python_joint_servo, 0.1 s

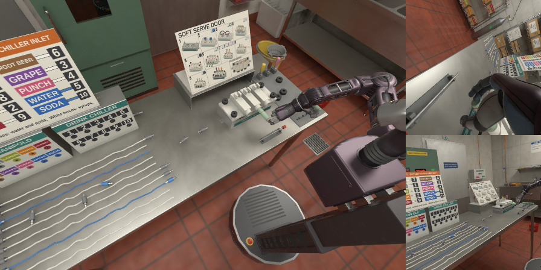R joints 95 40 -104 126 80 -38 -23, 397 18 922, 35 10 -93, -26 96 0, 35, tips 12 16 104, 20 63 106, 6 63 105, -8 34 55, -18 33 49. Torso joints 615. Base. Camera -32 552 1703, 48 -18 -86, -29 -96 4
arm.servo_j([1.662, 0.705, -1.809, 2.199, 1.405, -0.657, -0.408])
arm.gripper.move(0.035)
arm.move_thumb(0.012, 0.016, 0.104)
arm.move_index(0.020, 0.063, 0.106)
arm.move_middle(0.006, 0.063, 0.105)
arm.move_ring(-0.008, 0.034, 0.055)
arm.move_little(-0.018, 0.033, 0.049)
torso.move(0.615)
base.move(0.000, 0.000, 0.000)

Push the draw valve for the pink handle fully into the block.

arm.servo_j([1.680, 0.662, -1.822, 2.083, 1.527, -0.636, -0.536])
arm.move_middle(0.005, 0.064, 0.106)
arm.move_little(-0.018, 0.034, 0.049)
torso.move(0.614)
